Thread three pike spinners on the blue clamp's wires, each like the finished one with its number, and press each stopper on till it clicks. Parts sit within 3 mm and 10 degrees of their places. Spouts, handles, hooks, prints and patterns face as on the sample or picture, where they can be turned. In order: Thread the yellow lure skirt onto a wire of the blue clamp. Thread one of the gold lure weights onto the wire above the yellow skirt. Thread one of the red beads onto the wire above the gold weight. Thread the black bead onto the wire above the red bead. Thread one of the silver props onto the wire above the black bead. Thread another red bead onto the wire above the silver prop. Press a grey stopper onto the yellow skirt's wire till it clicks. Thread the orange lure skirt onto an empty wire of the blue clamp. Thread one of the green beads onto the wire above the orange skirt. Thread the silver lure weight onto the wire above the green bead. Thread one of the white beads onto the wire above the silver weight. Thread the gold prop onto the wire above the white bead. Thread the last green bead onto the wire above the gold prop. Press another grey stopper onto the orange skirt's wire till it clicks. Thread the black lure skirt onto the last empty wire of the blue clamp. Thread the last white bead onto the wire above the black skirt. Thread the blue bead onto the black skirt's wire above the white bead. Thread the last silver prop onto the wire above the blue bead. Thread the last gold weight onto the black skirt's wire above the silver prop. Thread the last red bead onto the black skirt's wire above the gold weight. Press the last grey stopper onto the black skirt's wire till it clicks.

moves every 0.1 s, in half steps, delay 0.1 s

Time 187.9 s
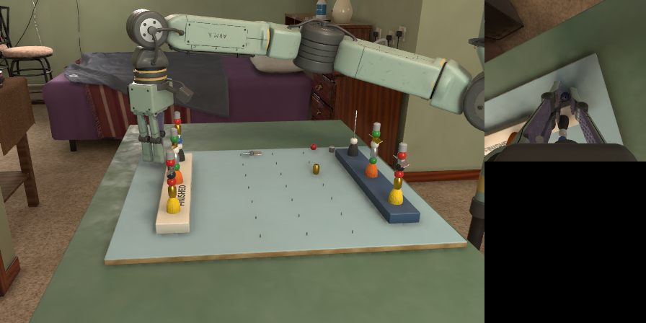C521 R454577465500600500532500595013e539528494

R499400498
R503400500
R510414499500498500500
R520430501
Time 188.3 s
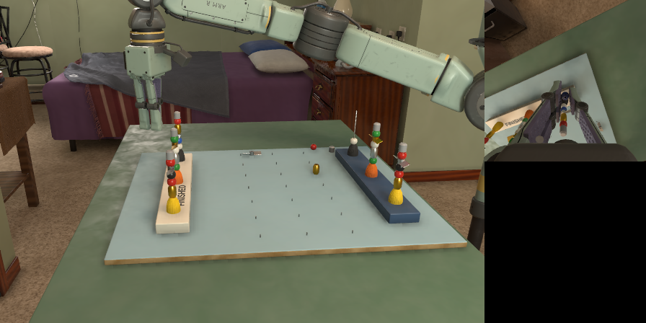C521 R454558465500600500532500595013e539520487

R547448502502494499500
R576458503502490499500
R599468504500488500500
R606476506499488498500
